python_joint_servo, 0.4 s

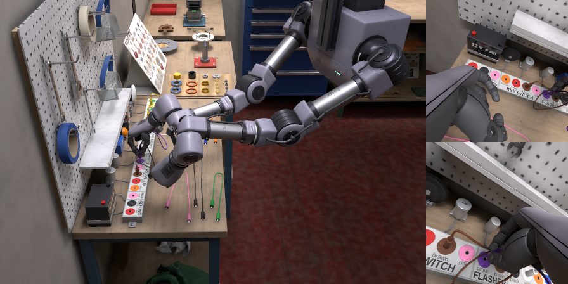R joints 47 -15 42 -39 -61 51, 724 -165 71, 6 0 -100, 85 -53 5, 3, tips 15 38 124, 21 55 125, 5 57 126, -12 43 56, -28 40 51. L joints 52 -10 52 23 -82 39, 682 42 126, -29 -72 -63, -86 -9 50, 10, tips 15 -29 108, 22 -64 110, 5 -43 74, -11 -40 66, -27 -37 59. Torso joints 523. Base. Camera 946 1152 1000, -30 -77 -56, -93 36 0
right.servo_j([0.821, -0.262, 0.727, -0.682, -1.062, 0.898])
right.gripper.move(0.003)
right.move_thumb(0.015, 0.038, 0.124)
right.move_index(0.021, 0.055, 0.125)
right.move_middle(0.005, 0.057, 0.126)
right.move_ring(-0.012, 0.043, 0.056)
right.move_little(-0.028, 0.040, 0.051)
left.servo_j([0.899, -0.169, 0.905, 0.405, -1.434, 0.675])
left.gripper.move(0.010)
left.move_thumb(0.015, -0.029, 0.108)
left.move_index(0.022, -0.064, 0.110)
left.move_middle(0.005, -0.043, 0.074)
left.move_ring(-0.011, -0.040, 0.066)
left.move_little(-0.027, -0.037, 0.059)
torso.move(0.523)
base.move(0.000, 0.000, 0.000)

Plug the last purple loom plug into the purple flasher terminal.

right.servo_j([0.833, -0.266, 0.689, -0.706, -1.054, 0.916])
right.gripper.move(0.000)
right.move_thumb(0.017, 0.055, 0.118)
right.move_index(0.020, 0.047, 0.122)
right.move_middle(0.005, 0.047, 0.122)
left.servo_j([0.898, -0.171, 0.907, 0.403, -1.434, 0.676])
left.move_thumb(0.015, -0.028, 0.108)
left.move_index(0.023, -0.064, 0.110)
left.move_little(-0.028, -0.037, 0.059)
